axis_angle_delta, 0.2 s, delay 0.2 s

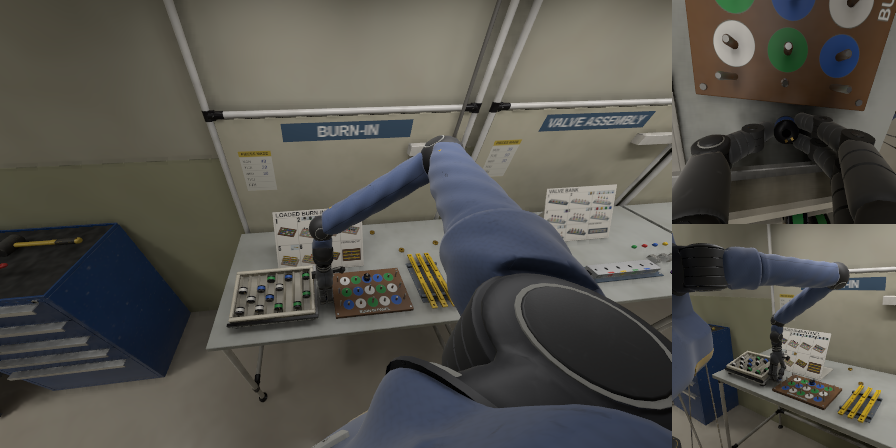R 601 -348 31, -1 0 -100, -89 46 1, 24, tips 0 -23 176, 15 23 177, -15 23 178. Base. Camera 126 -59 890, 62 -45 -64, -59 -81 0

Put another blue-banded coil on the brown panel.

position: -0.9 -3.3 6.4; rotation: 0.12 0.02 -0.99 0.5; gripper: 0.9; thumb: 0.0 0.9 -0.3; index: 0.0 -0.7 -0.2; middle: 0.0 -0.8 -0.3
base: 0.0 0.0 0.0
